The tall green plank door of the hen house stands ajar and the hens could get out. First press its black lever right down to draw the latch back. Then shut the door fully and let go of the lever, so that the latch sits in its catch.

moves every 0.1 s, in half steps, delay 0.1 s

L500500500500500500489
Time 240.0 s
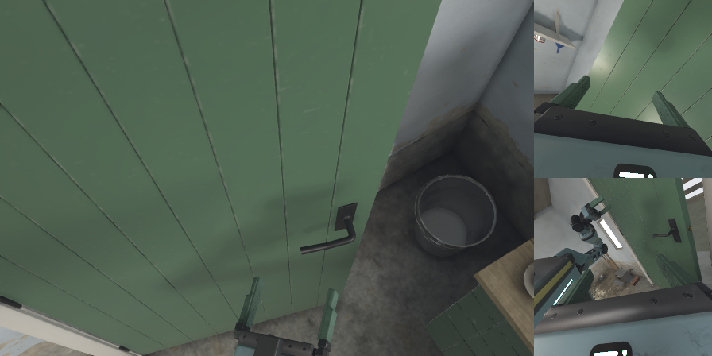C566 R613737269402506519520534592110e697779205 L500703294526506596408533522110e438760236

L497508508497496493500
L493522522494492487484
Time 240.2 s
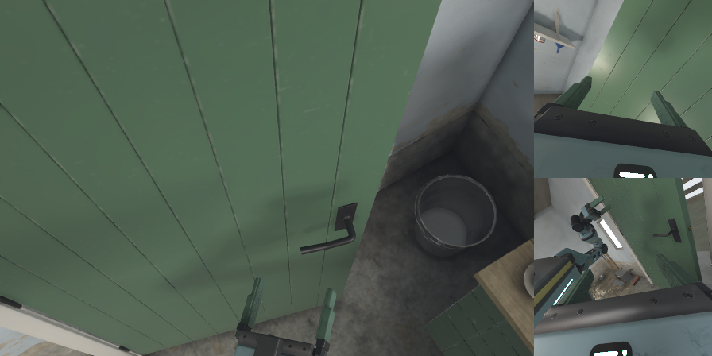C566 R613737269402506519520534592110e697779205 L500703294526506596408534522099e438760236

L487542539489486476500
L483560553483478463490
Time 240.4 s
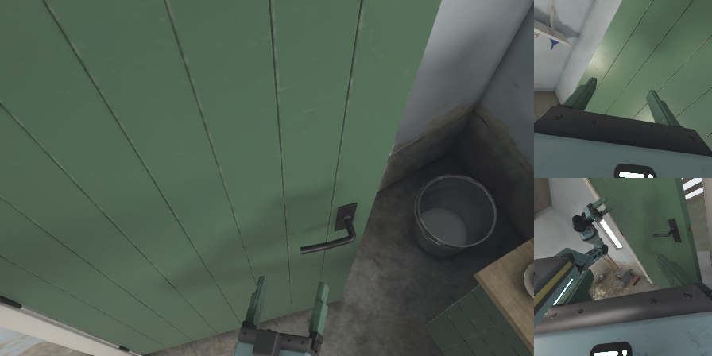C566 R613737269402506519520534592110e697779205 L499706297523508597410540518089e438761236

L484572559482474458500
L488578556480474457489e524542515
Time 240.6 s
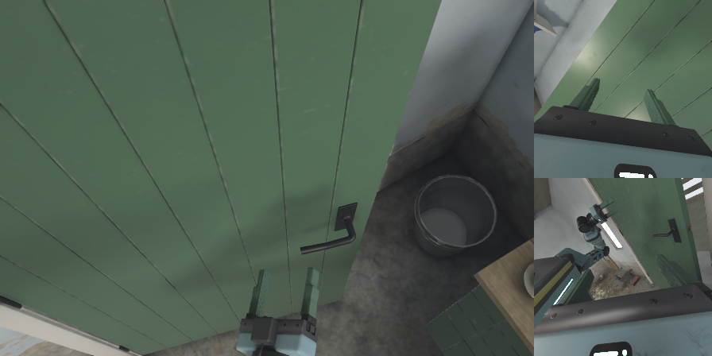C566 R613737269402506519520534592110e697779205 L497713303515511598416554507079e439765237

L493580552480474457500e528544520
L496582547480474457489e531542522
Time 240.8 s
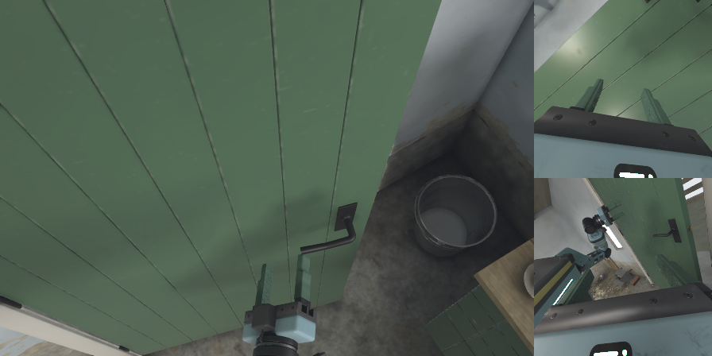C566 R613737269402506519520534592110e697779205 L496722309508517598426567495068e442769238

L503582540481474459500e533544523
L507584533480474457490e542548524
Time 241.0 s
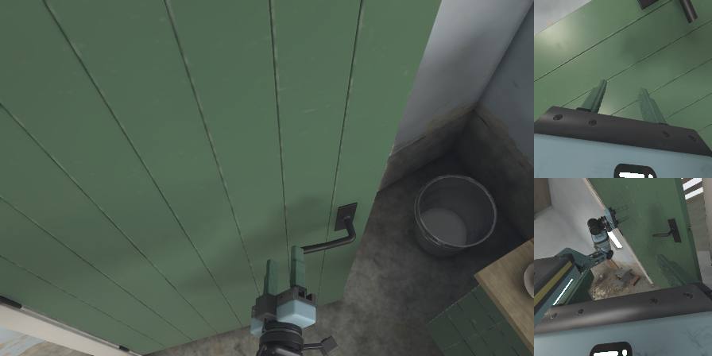C566 R613738269402506519520534592110e697779205 L496731314502523597438577483057e445774241

L513582527480474457500e547550523
L519586522480474457500e551552521
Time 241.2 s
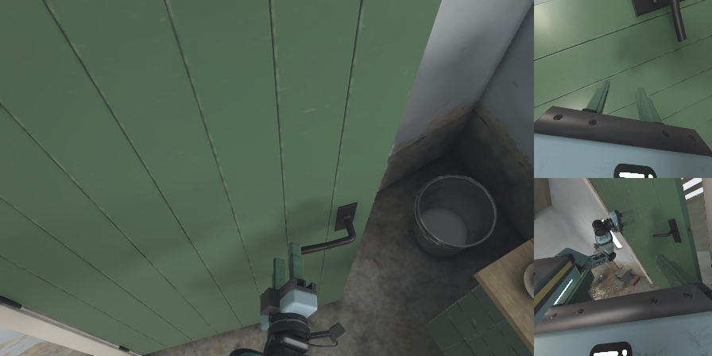C566 R613737269402506519520534592110e697779205 L497740318497530595454584472047e449779243

L525584516482474458500e556552519
L530582509480474457500e560552517
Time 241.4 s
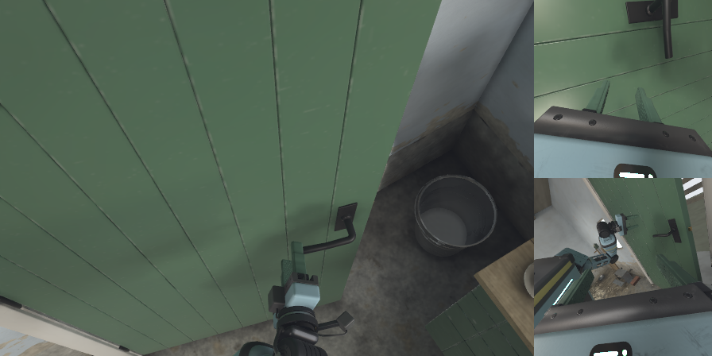C566 R613737269402506519520534592110e697779205 L499749320494537593471588463047e455784245

L535576501480474457500e563550516
L539574494479474458500e566548511
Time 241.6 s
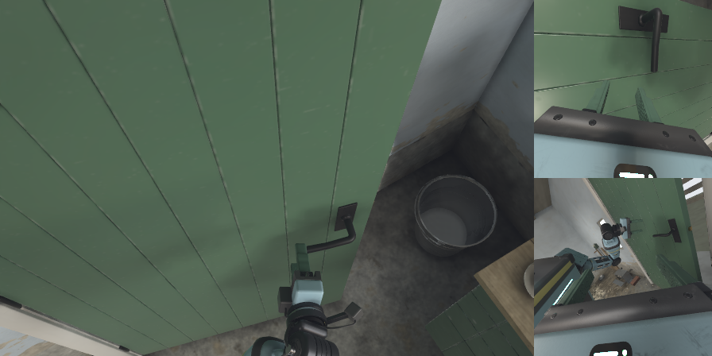C566 R613737269402506519520534592110e697779205 L503757321492545589489588454047e461790247

L537562490483478463500e560542507
L531542489487484473500
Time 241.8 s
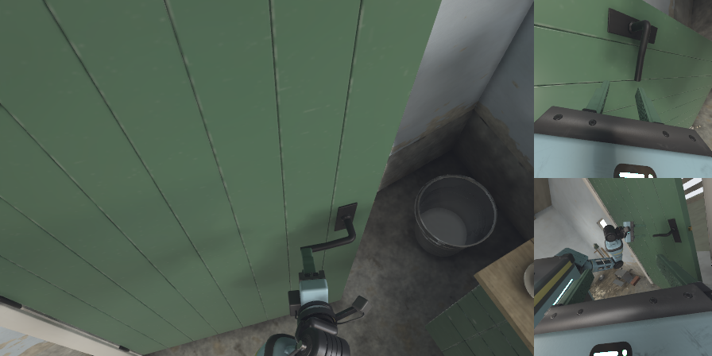C566 R613737269402506519520534592110e697779205 L507765320491552585507585448047e468795248

L520526491492490483500
L508508495
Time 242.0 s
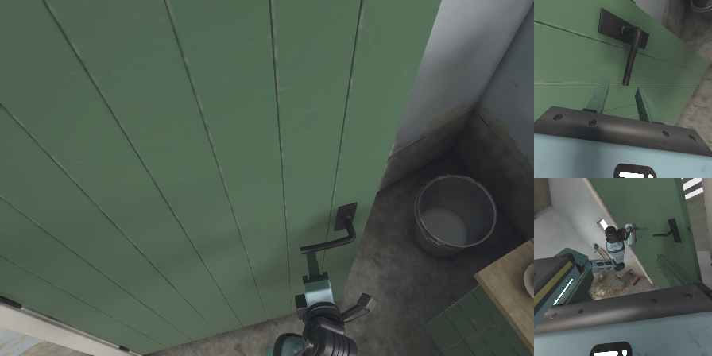C566 R613737269402506519520534592110e697779205 L510769319492557582517582445047e473799249

hold
hold
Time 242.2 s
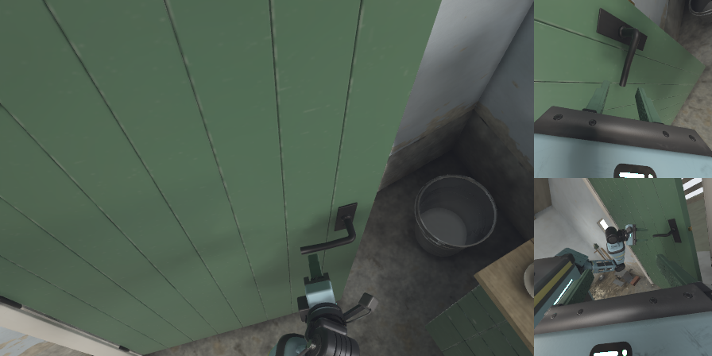C566 R613737269402506519520534592110e697779205 L511770318492557582520581445047e475800249

L500502504
L498518525
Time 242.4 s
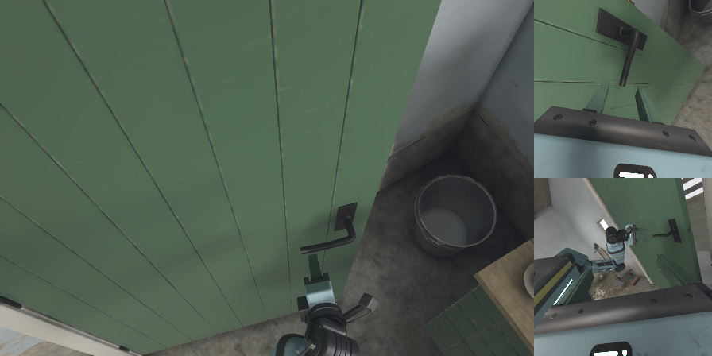C566 R613737269402506519520534592110e697779205 L511770318492557582519581445047e475800249

L497536546
L495544556
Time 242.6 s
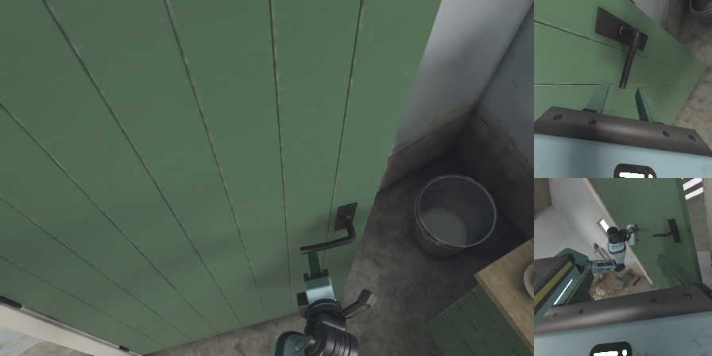C566 R613737269402506519520534592110e697779205 L510772322492557582519581445047e475800248

L495542556500500500489
L497534546
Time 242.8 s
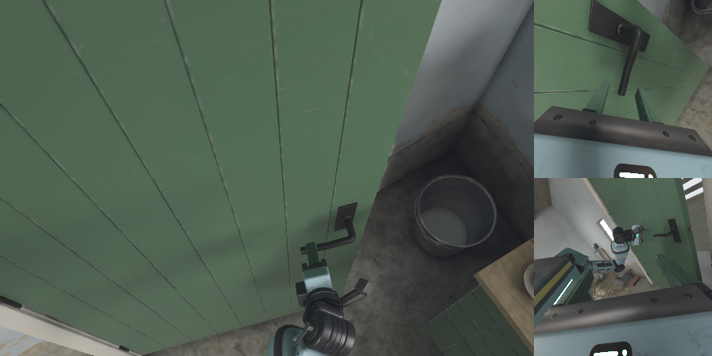C566 R613737269402506519520534592110e697779205 L510777328492557581519581445046e475801247

L498524532
L499512516
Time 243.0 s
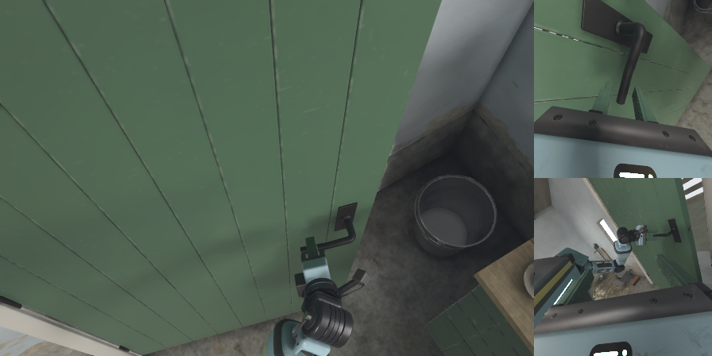C566 R613737269402506519520534592110e697779205 L509781333491557581519581445036e475802247

hold
L500500500
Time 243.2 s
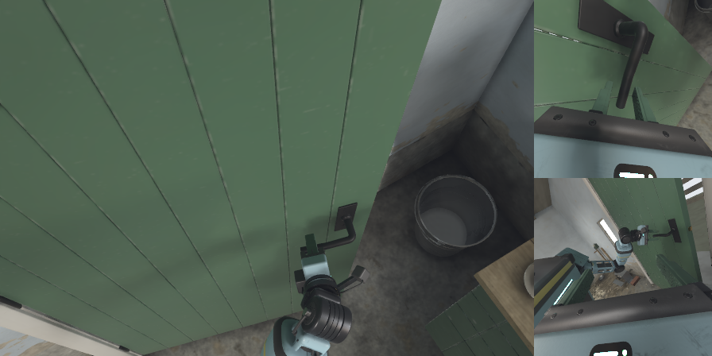C566 R613737269402506519520534592110e697779205 L509781334492557582519581445036e475802247

L500500500500500500465
hold
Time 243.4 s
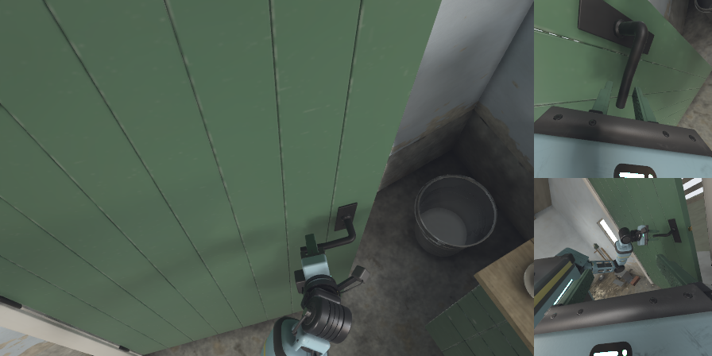C566 R613737269402506519520534592110e697779205 L509781334492557582519581445034e475802247

hold
hold
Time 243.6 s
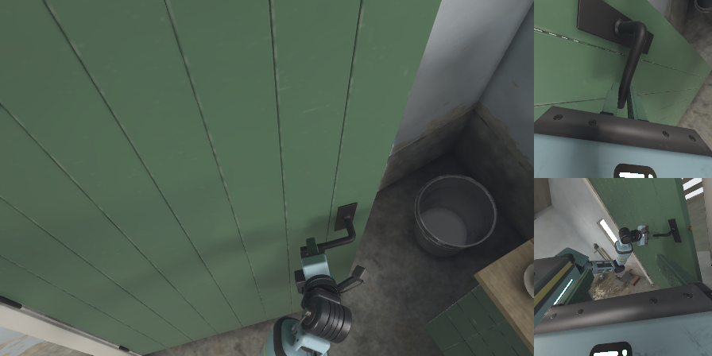C566 R613737269402506519520534592110e697779205 L509782334492557581519581445016e475802247

L500498500500502500500
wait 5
L500496500
hold
hold
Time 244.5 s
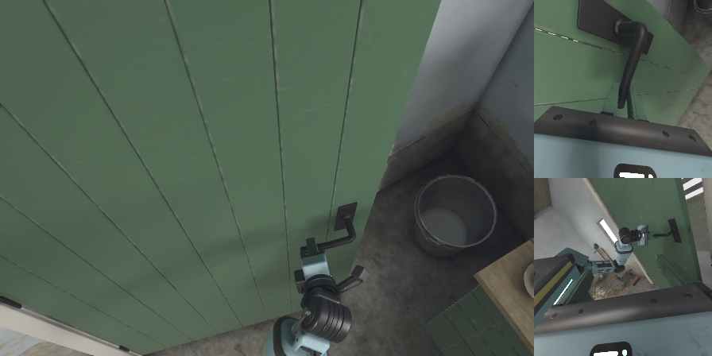C566 R613737269402506519520534592110e697779205 L509782334492558581520581445016e475802247

L500502500502500494500
L503510499502498485500
L506522499501496472500
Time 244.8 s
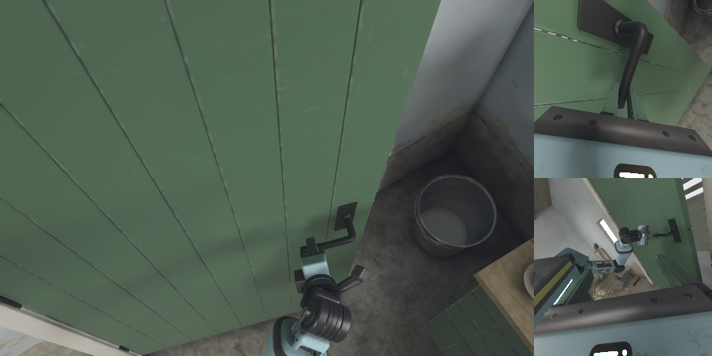C566 R613737269402506519520534592110e697779205 L509782334492557582520581445016e475802247

L507532500500494462500
L512536500500494460500
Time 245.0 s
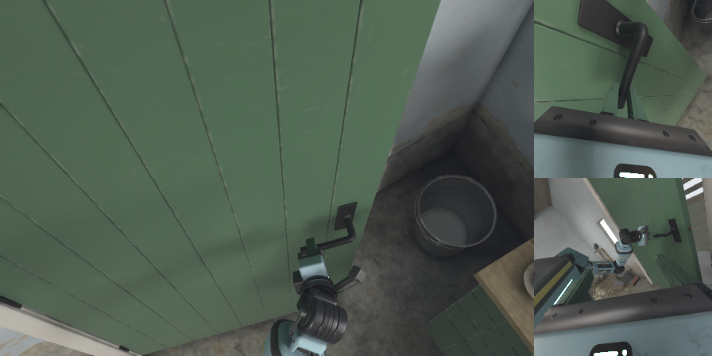C566 R613737269402506519520534592110e697779205 L510783334497557582527580446016e476804244

L516536501498494458500e534536469
L519536503495494459500e539534473
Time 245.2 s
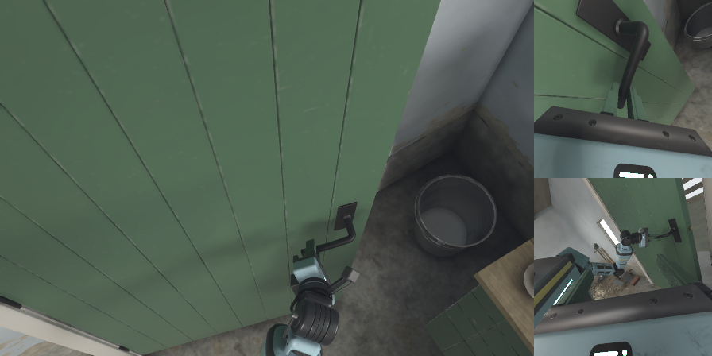C566 R613737269402506519520534592110e697779205 L510787334504556583539576447016e477808240

L524536503494494458500
L527534503493494460500
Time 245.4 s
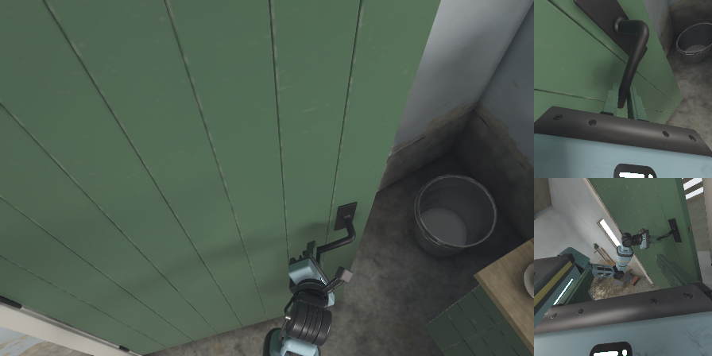C566 R612737269402506519520534592110e697779205 L512790334511555583549569447016e481811237

L531532503491494459500
L529526502491494466500
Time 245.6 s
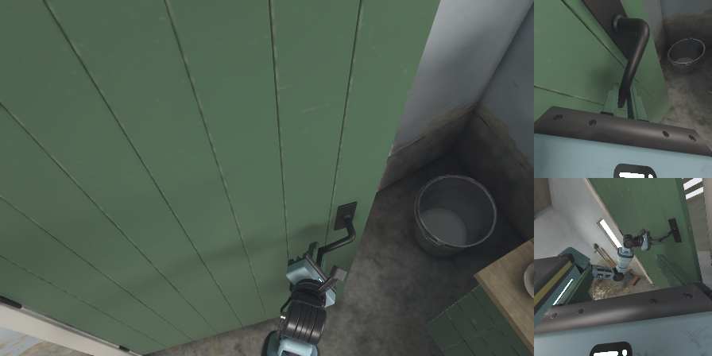C566 R612737269402506519520534592110e697779205 L513793335518555582559561447016e484814235

L527520503491494473500
L521512501
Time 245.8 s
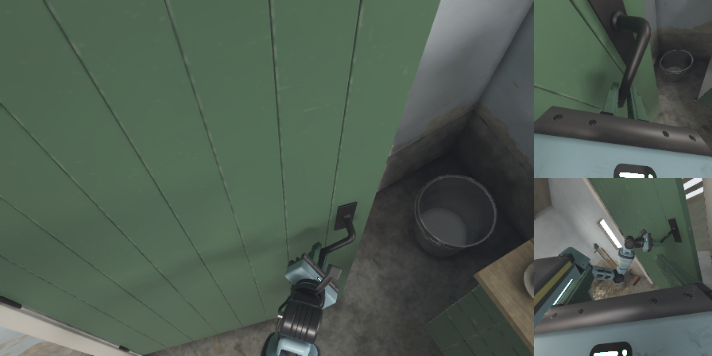C566 R612737269402506519520534592110e697779205 L515796335523554581566553446016e486815234

L517508499495498490500
hold
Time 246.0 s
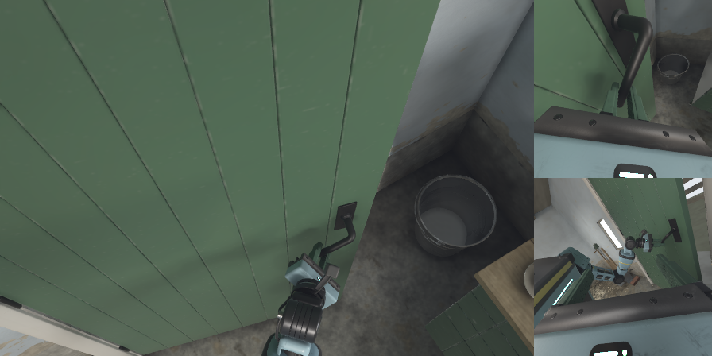C566 R612737268402506519520534592110e697779205 L516796336523554581568550447017e488816233

hold
L514508519495496492500
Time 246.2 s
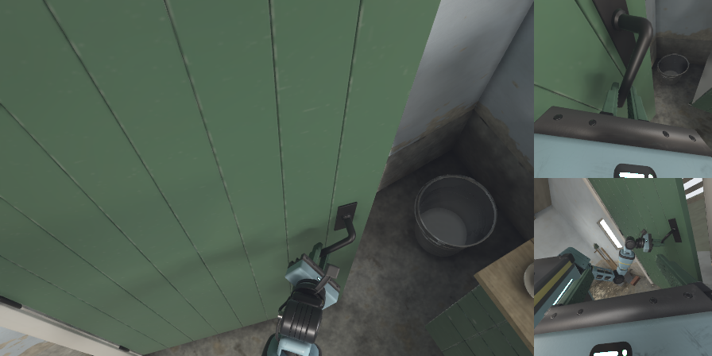C566 R612737269402506519520534592110e697779205 L516796335524554581569550447016e488816233

L509508541496494491500
L502508568496490491500
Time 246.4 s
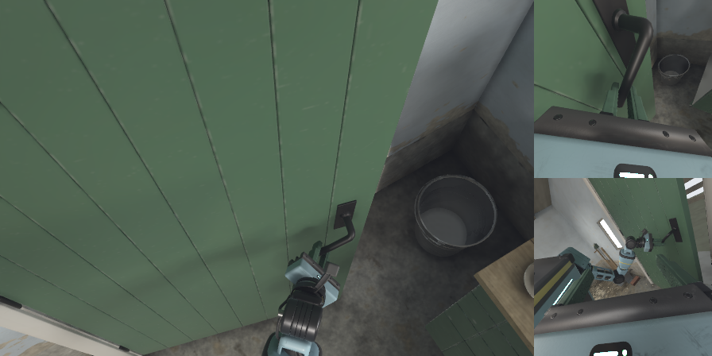C566 R612737268402506519520534592110e697779205 L515796337522554581569550448017e488816234

L497508583496486491500
L493508588498486492500
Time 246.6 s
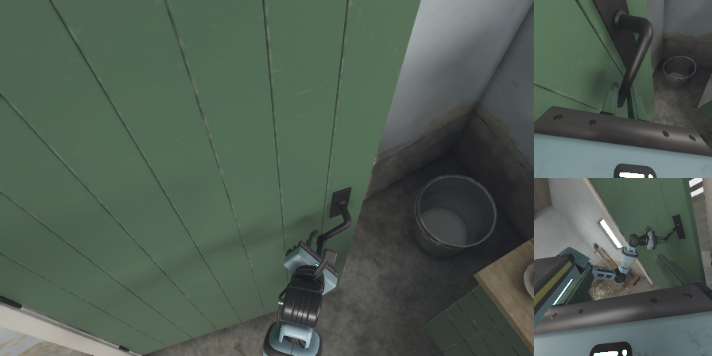C566 R612737268402506519520534592110e697779205 L513796345518553583572550452017e489814238

L490510586498486492500e533474552
L488510585498486492500
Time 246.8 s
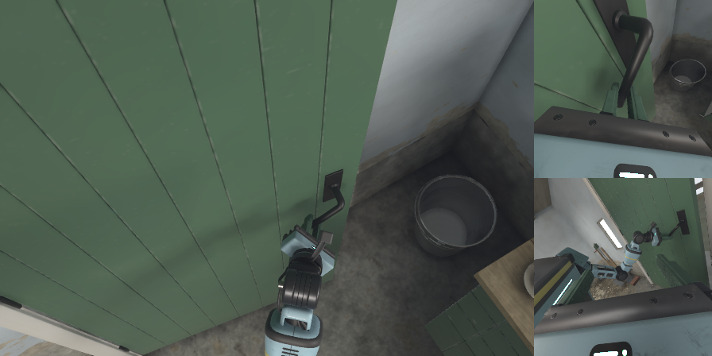C566 R612737268402506519520534592110e697779205 L511796355513553584575550457017e492811244

L487510584499488490500
L489510573499490490500
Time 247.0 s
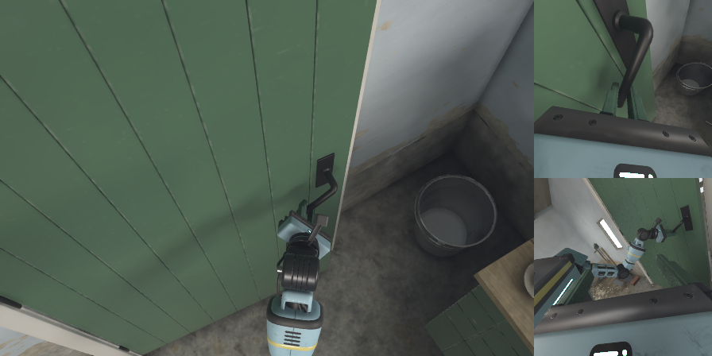C566 R612737268402506519520534592110e697779205 L507796364508552585577550461017e494808250

L494510558498492492500
L499510542498494492500
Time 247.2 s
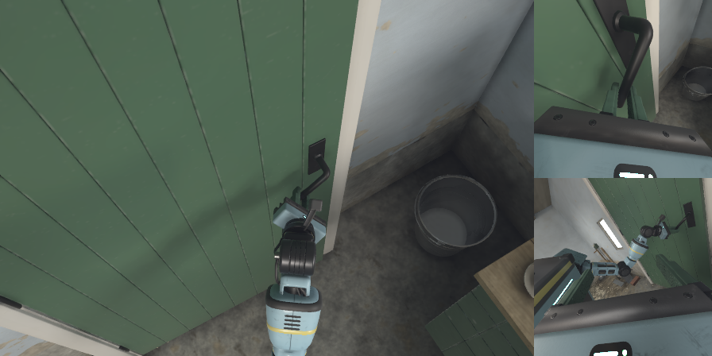C566 R612737269402506519520534592110e697779205 L504796371505551586579550465017e496804255

L504510531498496492500
L508510524498498492500
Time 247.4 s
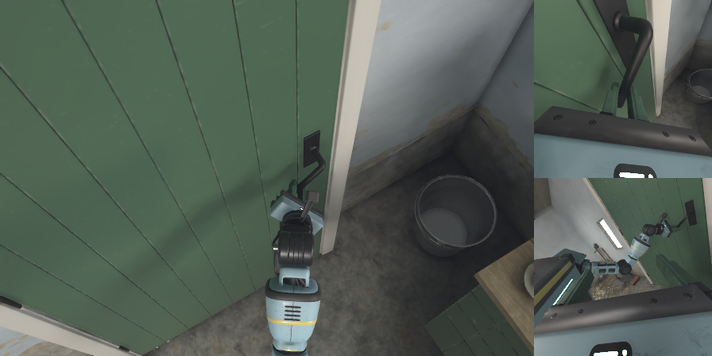C566 R612737268402506519520534592110e697779205 L502796375503551586580550468017e497801258

L509510520498498492500
L509510520498498492500
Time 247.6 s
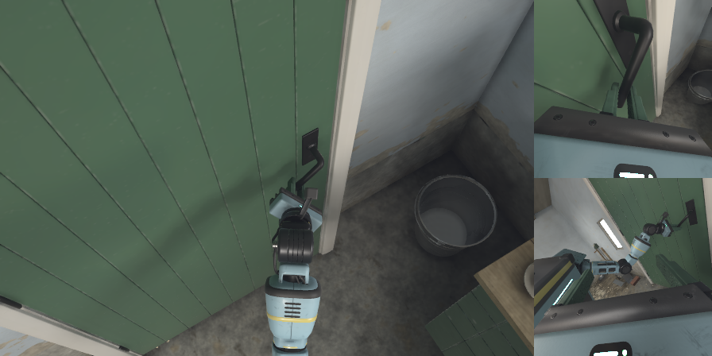C566 R612737268402506519520533592110e697779205 L502796376502551586580550468017e497800259

hold
hold
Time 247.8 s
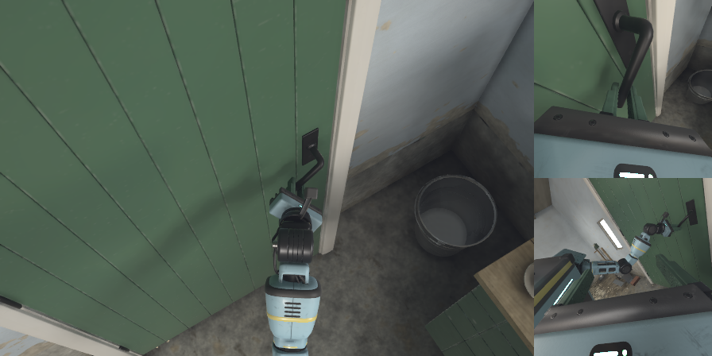C566 R613737268402506519520533592110e697779205 L502796376502552585580550468017e497799259

hold
L502500515500500504500
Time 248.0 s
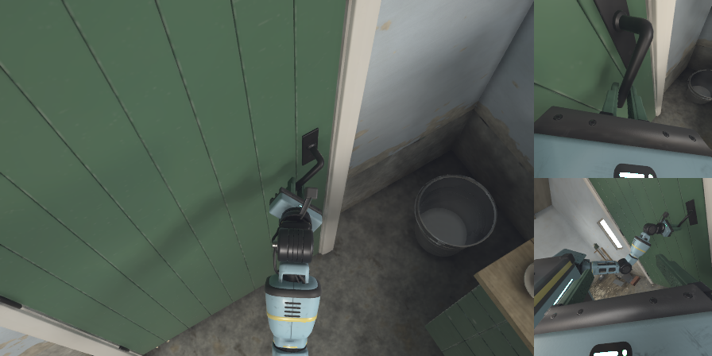C566 R613737268402506519520533592110e697779205 L502796376502552585581550468017e497799259

L494492510498502518500
L487480506498502525500
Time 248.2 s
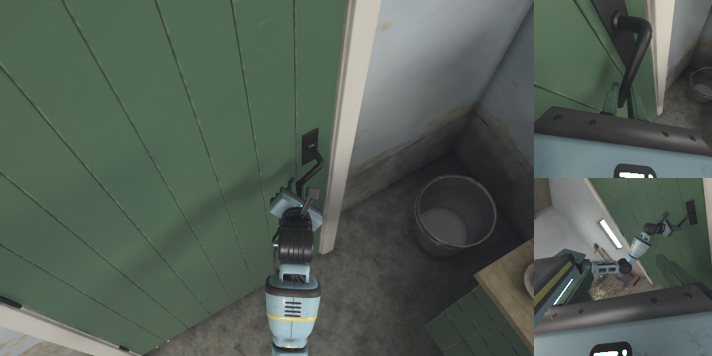C566 R613737268402506519520534592110e697779205 L502796376501553585578553466016e496799259

L481474504498502529500
L482472505499504528500
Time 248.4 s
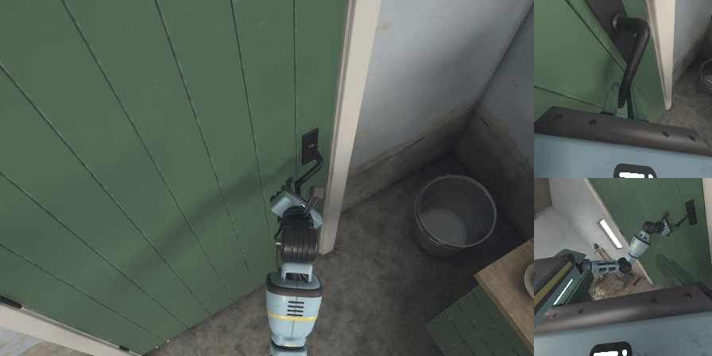C566 R613737268402506519520534592110e697779205 L500794375495554584571561465016e495798260

L484472506498504529500
L486472507498506529500
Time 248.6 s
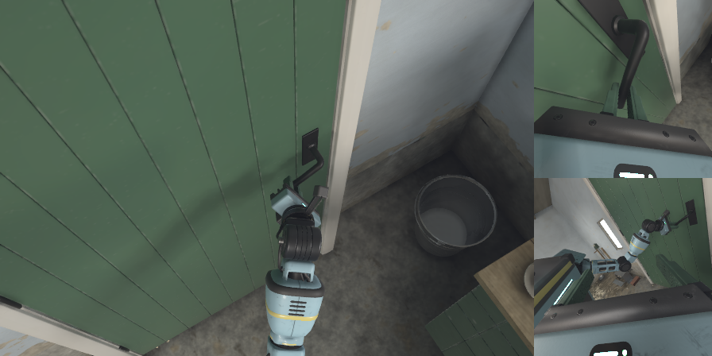C566 R613737268402506519520534592110e697779205 L499791374490555583563568463016e493797261

L487472509496506528500
L490476508496504526500
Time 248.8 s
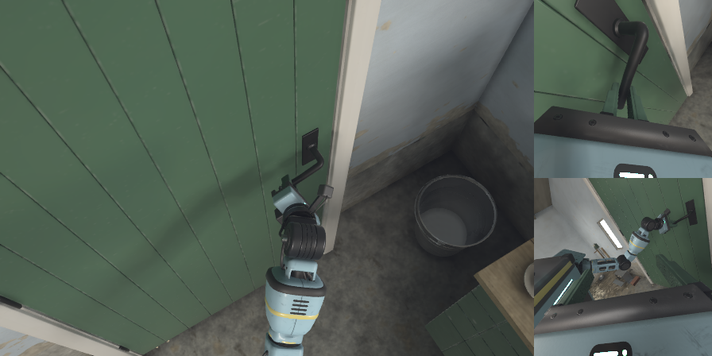C566 R613737268402506519520534592110e697779205 L497788374485555582553574460016e491795262

L492480509497504519500
L494486510498504515500
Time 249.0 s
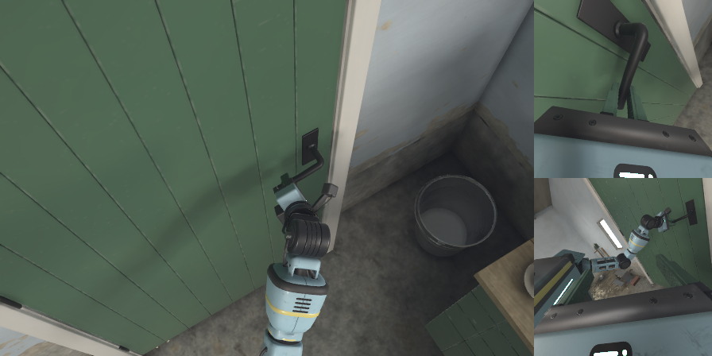C566 R613737268402506519520534592110e697779205 L497785373481555581545578457016e490793263

L495488508500504512500
L500492500500504507500
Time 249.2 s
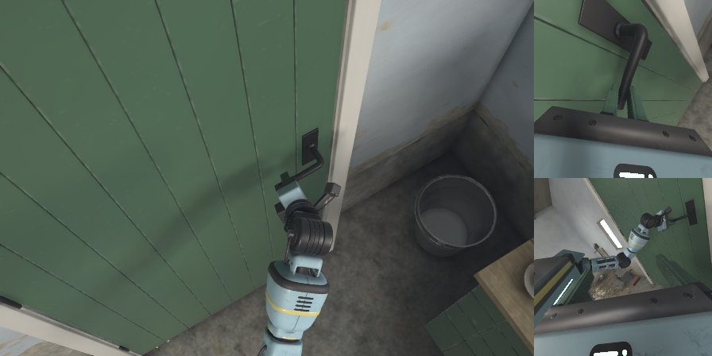C566 R613737268402506519520534592110e697779205 L497783373479555581540580455016e490791264

L505496489500504504500
L506500487499504502500
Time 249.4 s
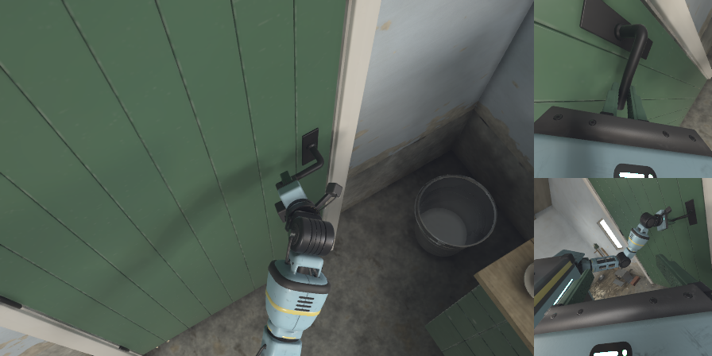C566 R613737269402506519520534592110e697779205 L496782373478555581537581455016e489791264

hold
hold
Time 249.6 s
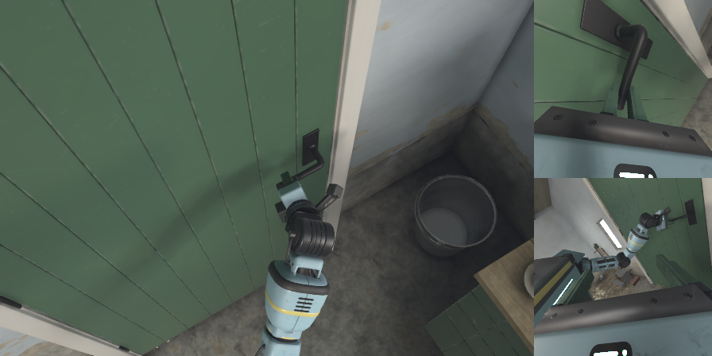C566 R613738269402506519520534592110e697779205 L497782373478554581536582455016e489791264

L503502495498500499524
L502500497498500499529
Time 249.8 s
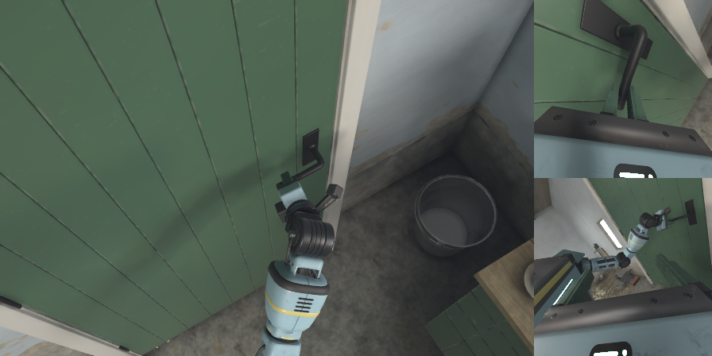C566 R613737269402506519520534592110e697779205 L497782373479554581536582455016e489791264

L502496494499500502500
L501490491498500503517
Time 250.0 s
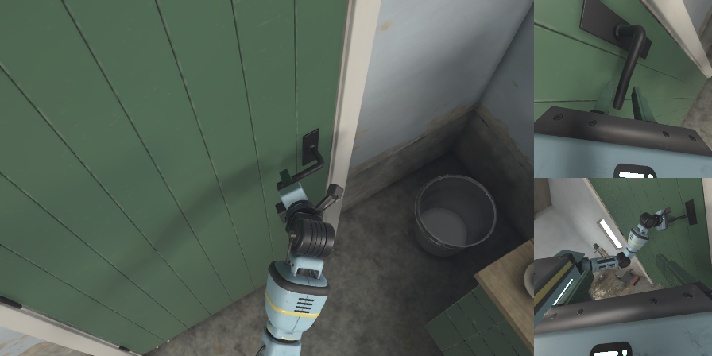C566 R613737268402506519520534592110e697779205 L497782372479555581536581454040e489791264

L506484480
L510474466499500502520
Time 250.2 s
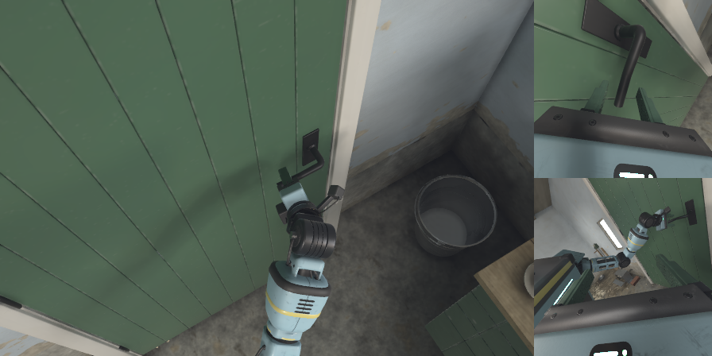C566 R613737269402506519520534592110e697779205 L497781371478555580535582454050e489791264

L516460446
L520450432499502502500e496510491
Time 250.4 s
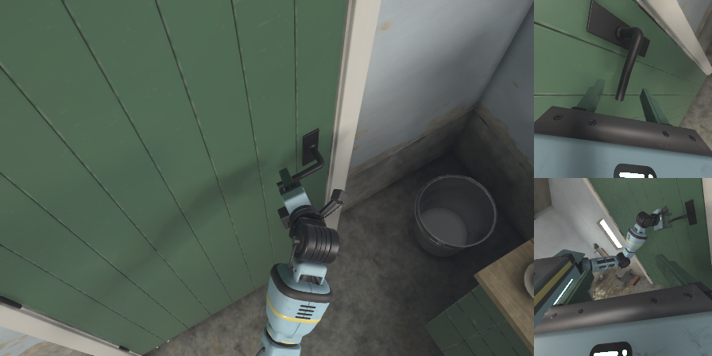C566 R613737269402506519520534592110e697779205 L498778367477555580534582454070e488791263

L522446424498502503500
L522448424
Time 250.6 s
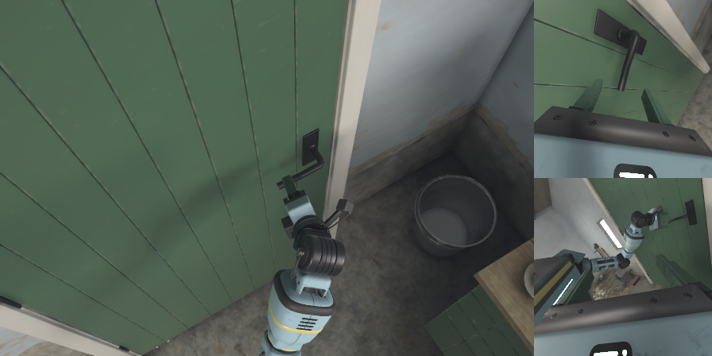C566 R613737269402506519520534592110e697779205 L501772359478555581533582453070e487792262

L517456440499500502500
L512470458499500502500
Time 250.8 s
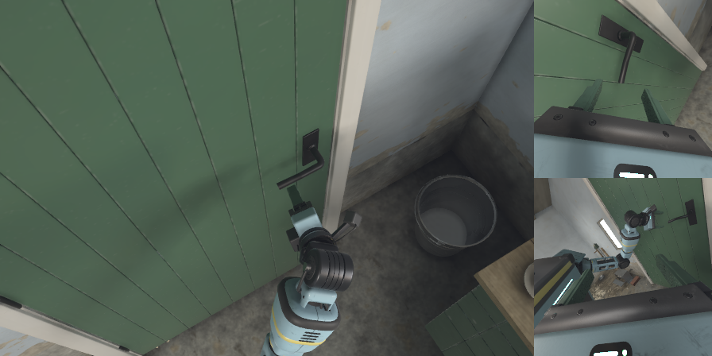C566 R613737269402506519520534592110e697779205 L503766351477555580533582453070e487793262

L507484478
L503494492
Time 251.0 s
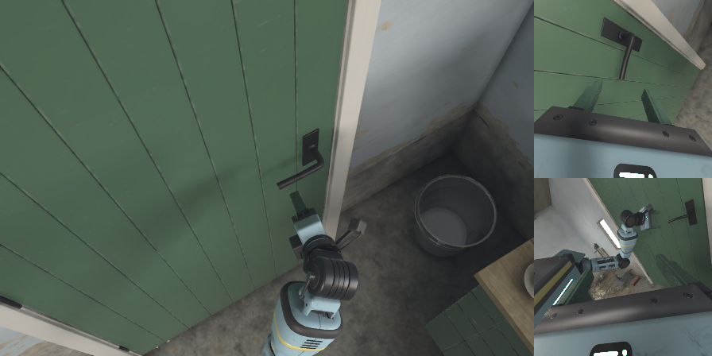C566 R613737269402506519520534592110e697779205 L504764347477555580532582453070e487792262

hold
hold
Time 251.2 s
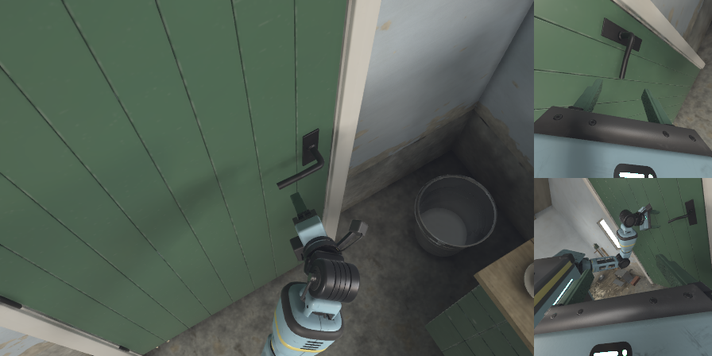C566 R613737269402506519520534592110e697779205 L504763347477555580532582453070e487792262

hold
hold
L500502500
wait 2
